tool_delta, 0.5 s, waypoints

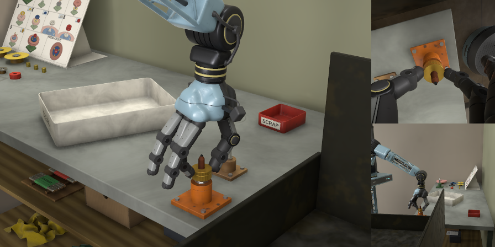R 29 513 981, -7 100 -4, -86 -9 -51, 35, tips 0 -29 175, 30 94 177, 0 29 178, -30 94 176. Camera 603, 0 40 92, 100 1 0

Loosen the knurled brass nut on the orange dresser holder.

R499499499500498518505t500496500i500501500m500503500r500501499
